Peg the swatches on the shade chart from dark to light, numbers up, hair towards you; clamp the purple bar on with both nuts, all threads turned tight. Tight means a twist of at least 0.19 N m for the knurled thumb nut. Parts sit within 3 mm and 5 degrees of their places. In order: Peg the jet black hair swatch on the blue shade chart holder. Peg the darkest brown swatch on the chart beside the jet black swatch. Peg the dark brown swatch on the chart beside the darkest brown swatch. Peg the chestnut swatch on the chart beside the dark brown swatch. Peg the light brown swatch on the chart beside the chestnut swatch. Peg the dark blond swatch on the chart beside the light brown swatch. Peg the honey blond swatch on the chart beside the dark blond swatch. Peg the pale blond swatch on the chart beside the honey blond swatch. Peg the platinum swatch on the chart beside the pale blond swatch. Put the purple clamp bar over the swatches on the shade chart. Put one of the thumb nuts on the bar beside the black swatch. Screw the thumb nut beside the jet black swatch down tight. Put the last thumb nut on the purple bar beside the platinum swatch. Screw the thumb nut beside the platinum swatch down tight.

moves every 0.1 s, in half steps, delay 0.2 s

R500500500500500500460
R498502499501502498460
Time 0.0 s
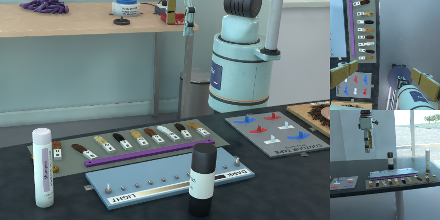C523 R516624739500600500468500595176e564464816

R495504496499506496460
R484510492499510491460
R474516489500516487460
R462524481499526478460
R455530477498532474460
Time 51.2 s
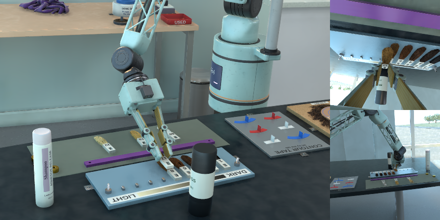C523 R504691618537562431589498546023e512546738

R497524491
R500514500
hold
hold
hold
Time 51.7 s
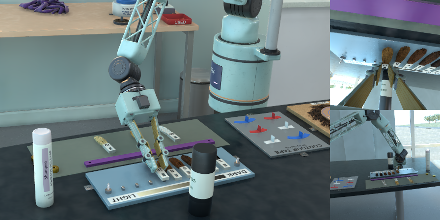C523 R501697611536561429589500545023e511555734

R500508500500502500500
R500514500
R500518500
R500514500500500500505
R500508500
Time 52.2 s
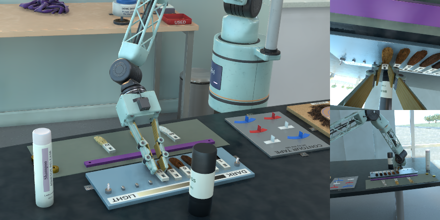C523 R501699611535561429590500544023e511555734

hold
hold
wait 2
R500490500
R499476504
R496458520
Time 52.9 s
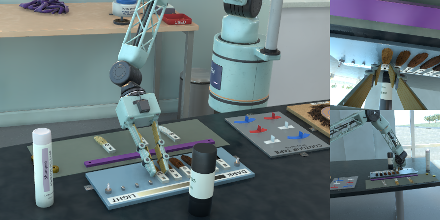C523 R501700611535561429590500544029e511557733

R490450541498500499506
R481464570
R474488590499502497500
R475502601497502497500
R474504603497500497500
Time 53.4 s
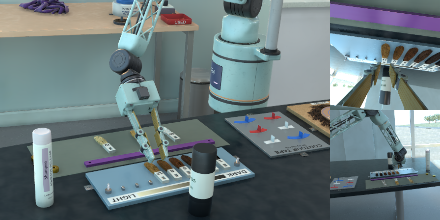C523 R499691620534560428590501543034e510546740

R473504605499498497500
R474504603499498497500
R474502603499500497500
R472506602499500496500
R475508601499500496500
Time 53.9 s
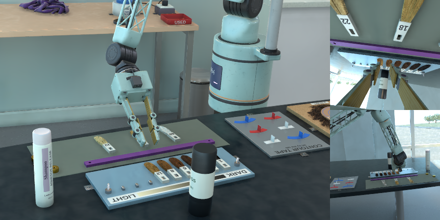C523 R492692647533557425591501541035e500539752

R477510594
R481520576501498498500
R484530554501498498500
R492532529
R498524512
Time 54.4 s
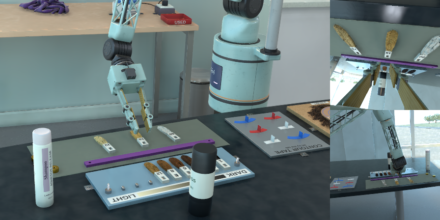C523 R486694672532555423592501539035e489537765

R501512503
R500504500
hold
hold
R500510500
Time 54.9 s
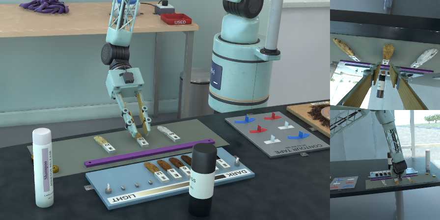C523 R485699676533555423592500539035e485541766

R500518500
R500524500
R502520501
hold
R500504500
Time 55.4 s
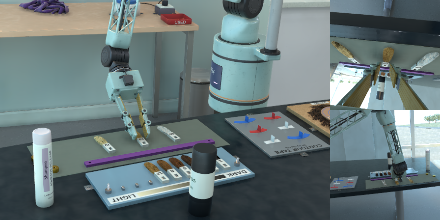C523 R485702676533555423592500540035e484543765

hold
R500500500500502500487
hold
hold
hold
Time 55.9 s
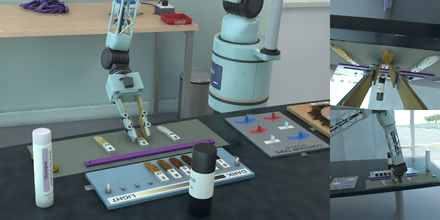C523 R485703676533555423592500539035e483544764

hold
hold
R500488500
R499472496
R501446484
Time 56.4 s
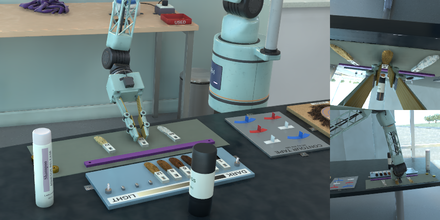C523 R485703676532555423592500539023e484544764

R503436465500498500500
R507450435
R508478406500498500500
R510496387500496500500
R510496387
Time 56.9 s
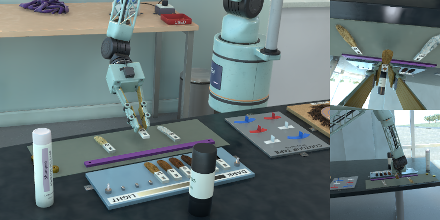C523 R485691668533555423592500539023e490536764

R510498389497500501500
R510500387497500501500
R510500387
R510502387497502501500
R510502389497502501500
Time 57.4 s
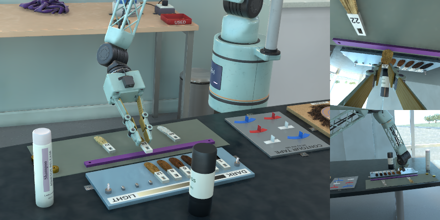C523 R488690639537556425590499543023e498544750

R507506397497502501500
R507518416496502501500
R505532441
R501534466
R500526487
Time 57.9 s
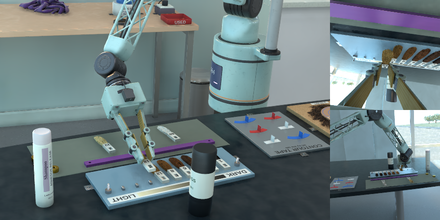C523 R491692611538556427589498545023e504557738

R498514499
R497506501497502501500
hold
hold
R500508500
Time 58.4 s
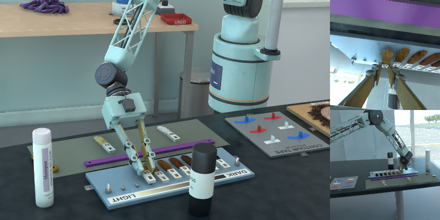C523 R491697607537555425590499544023e505563735

R502514501
R502518501
R500514500500500500505
hold
hold
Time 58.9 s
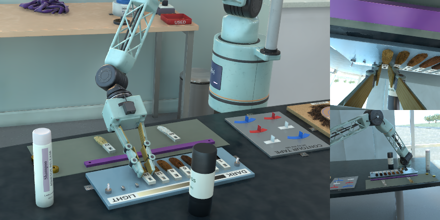C523 R491700607537555425590500544023e504565734

R499502502
hold
R500500500
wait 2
R500490500
R499476502
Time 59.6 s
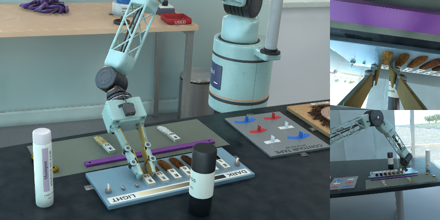C523 R491701607537555425590500544029e504565734

R490456516
R478450533500498500506
R461464559
R449490576498496499500
R444502587499494497500
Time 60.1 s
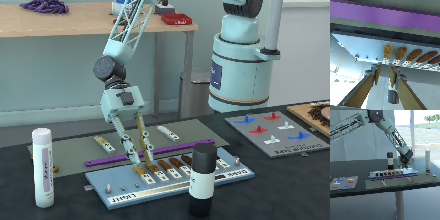C523 R488692612537555425590500544029e504558738

R440504590499494497500
R441502588499494497500
R441504588499494497500
R441504588501494498500
R443504588501494498500
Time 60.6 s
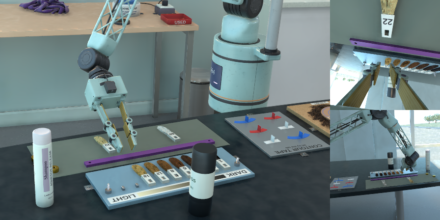C523 R473692634539553425589501546035e491554750

R446506585501494498500
R448512580499494497500
R457522564
R470530547
R486528523
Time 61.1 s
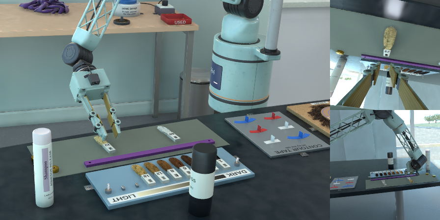C523 R458694657542552425587500549035e478555763

R492522510502498501500
R497512501
R500504500
hold
hold
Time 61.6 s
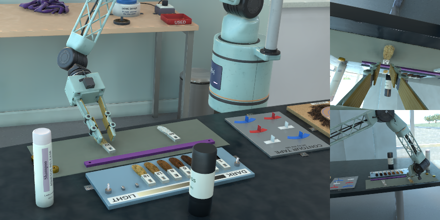C523 R455699661543552426586500551035e473560767

R502508501
R504518501500502500500
R502524501
R502520501
R500512500
hold
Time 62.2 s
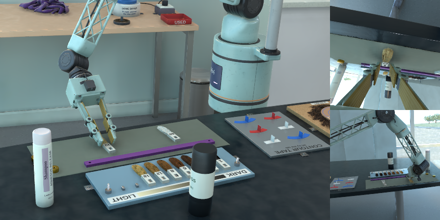C523 R456702661543552426587500550035e473561766

hold
R500500500500500500487
hold
hold
hold
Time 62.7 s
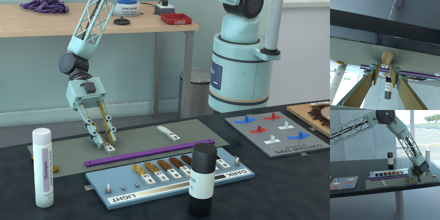C523 R456704661543552426587500550035e472562766

hold
hold
R500488500
R501472498
R506450489
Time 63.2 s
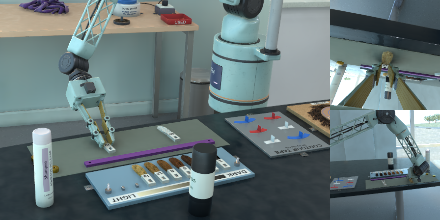C523 R456703661543552426587500550023e472563766

R511438474
R524448442
R534474417500502500500
R544494401500504500500
R544496401
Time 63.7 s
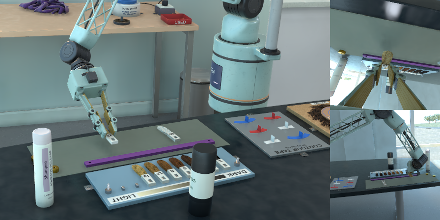C523 R459691653543552426587500550023e477554764

R542498400497504501500
R540502400497506501500
R542502400
R542500400498506499500
R541504402498506499500
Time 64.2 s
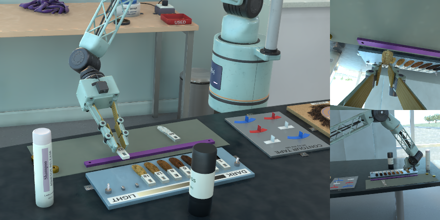C523 R470691627541552425588500548023e488559750

R539508410497508501500
R531522428
R521530450
R508532475
R503526491
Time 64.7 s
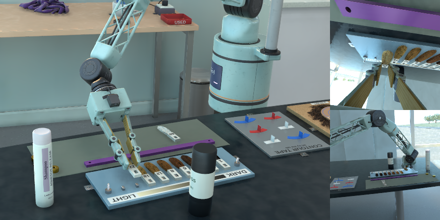C523 R480693604539553424589499546023e499567738

R498512499
hold
hold
hold
R500508500
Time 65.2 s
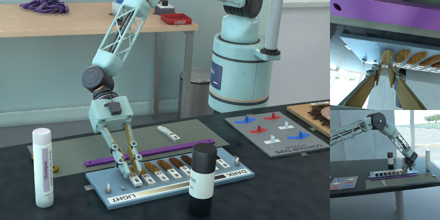C523 R481697602538552423590500545023e499572735

R500514500
R500518500
R500514500500502500505
R500508500
hold
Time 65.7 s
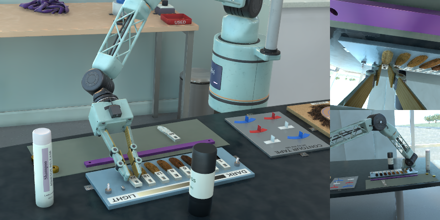C523 R481700602538552423590500544023e499573735

hold
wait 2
R500488500
R501474503
R507454517
R514448539502498501506
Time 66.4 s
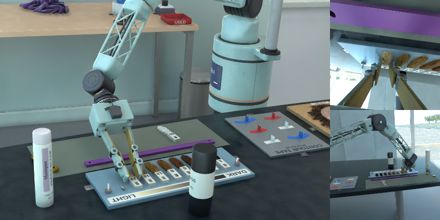C523 R481700602537552423590500544029e499573735

R523462569
R532488593504496501500
R537504603
R540504602504494499500
R540502602504492499500
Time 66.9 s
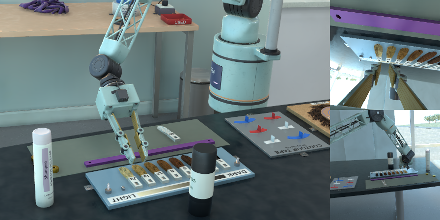C523 R486691616536552423590501543029e501556741

R539502604504492499500
R538502606504492499500
R539504604505492497500
R540504602507492498500
R537502603
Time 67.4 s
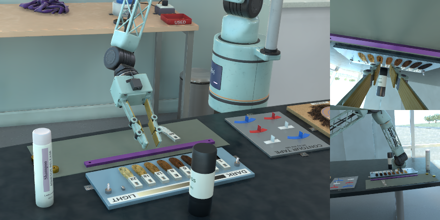C523 R495691643537554424590502544035e500542750

R541502604504492499500
R540504602504492499500
R538506601
R535510596505492497500
R529520577
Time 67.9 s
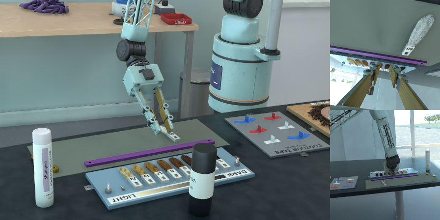C523 R505692670538556426588502547035e498532759

R521530556
R515532530
R506524513503496499500
R501512503
R499506502
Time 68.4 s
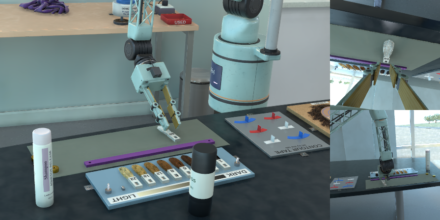C523 R512697688540557428587501549035e493533764

hold
hold
R499508497
R498518499500498500500
R498522499
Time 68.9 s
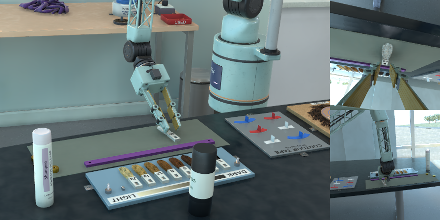C523 R512699689541557429587500550035e492534763

R498518499
R500510500
hold
R500500500
R500500500502500501487
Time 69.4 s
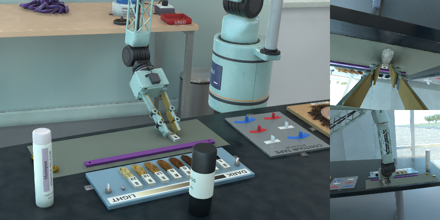C523 R511703689542557429586500551035e490538762

hold
R500500500500500500500
hold
hold
hold
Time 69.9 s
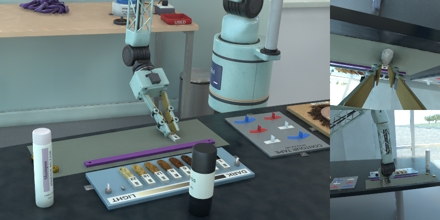C523 R511703689541558430586500551023e490538762

R500488500
R499474497
R496450488
R488436473
R477448444500500500500
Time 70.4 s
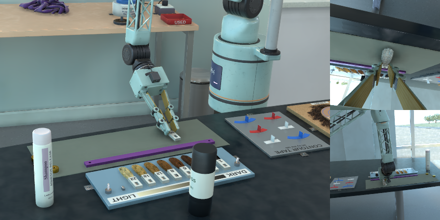C523 R511701689541557429586500550023e491536763

R463474416500502500500
R458496399
R458498399
R454498398497506501500
R456500399
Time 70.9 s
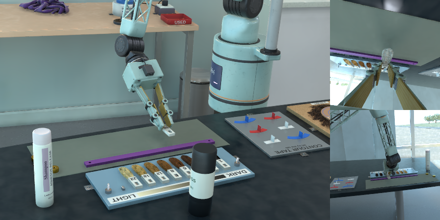C523 R504691672542558430586499551023e497531761

R457500401
R454502398497506501500
R456500399
R456500399495508503500
R456500399
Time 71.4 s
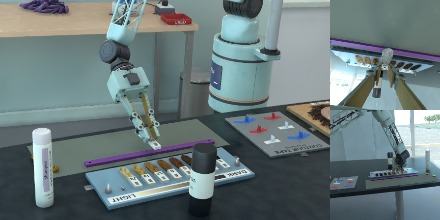C523 R492690646541558430587498550023e499541752

R456500399
R457502397497508501500
R456500399
R457502401
R460508406495508503500
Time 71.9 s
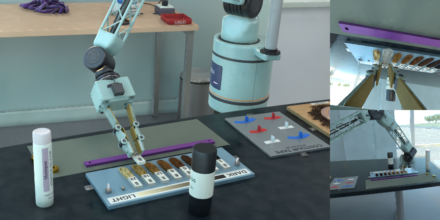C523 R481690619540559429588498548023e498556743

R469522424
R480532447
R489534471
R496524488
R498514499
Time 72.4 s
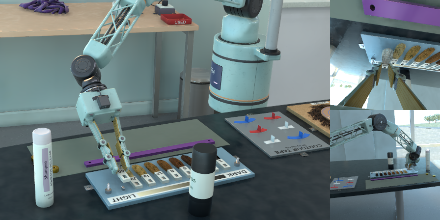C523 R472694598538559429589498546023e498575735

hold
hold
hold
R501506498
R503514499
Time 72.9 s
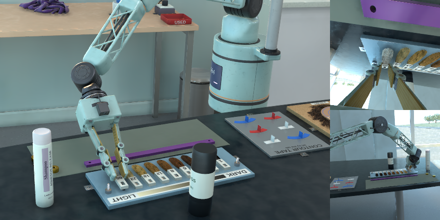C523 R471697597536558427590500545023e497578734

R502518501
R499514502500500500505
hold
R500504500
hold
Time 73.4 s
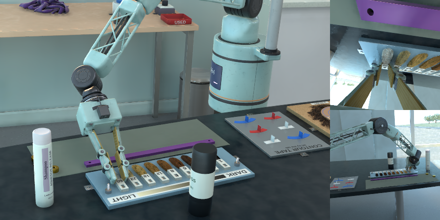C523 R472700597536558427590500544023e497580734

hold
hold
R500486500
R501470503
R505448510502496507500
R509440522503490516513
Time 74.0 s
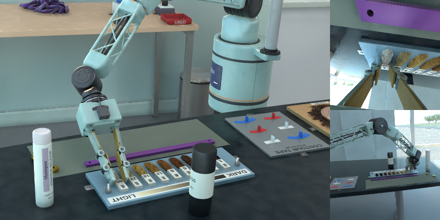C523 R472700597536558427590500544029e497580734

R521448543508476534500
R530468561513464551500
R536480569517456556500
R537486573520452553500
R536492575523450550500
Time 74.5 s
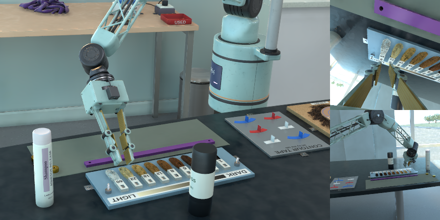C523 R475688605532567434580518557029e503559737

R536494575526446549500
R537496573526444547500
R537500573528442543500
R537502573529442539500
R535506573532440536500
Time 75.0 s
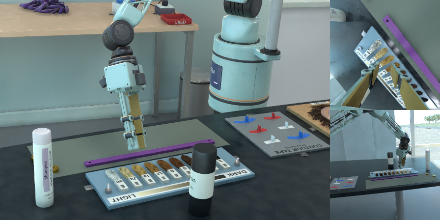C523 R485685625521588458534534588042e517539740

R535508573534440530500
R532512568533442526500
R526510555531450521500
R520510541526460517500
R512512527518476510500
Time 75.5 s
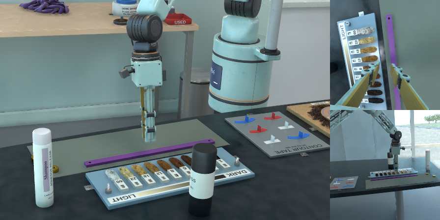C523 R494687644507599487475514596042e530531738

R509510518511488504500
R503506509
R503504503502500501500
hold
hold
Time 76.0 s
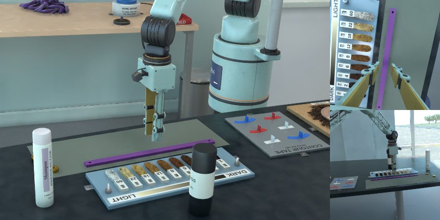C523 R497689651500600500455500589042e535531735

R498510499
R500524500
R500542500
R500552500
R499550502
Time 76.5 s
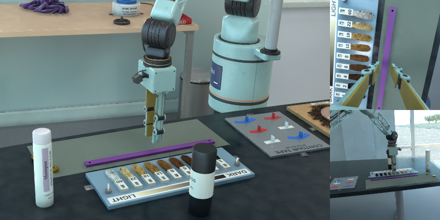C523 R497691651500600500456500590042e535533734

R499540502
R500526500
R500520500
hold
R500502500
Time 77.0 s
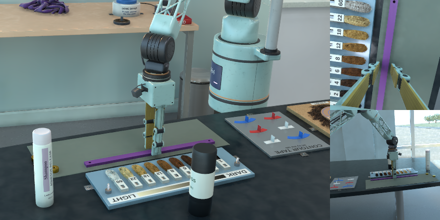C523 R497702651500600500456500590042e533539731

hold
R500500500500500500481
hold
hold
hold
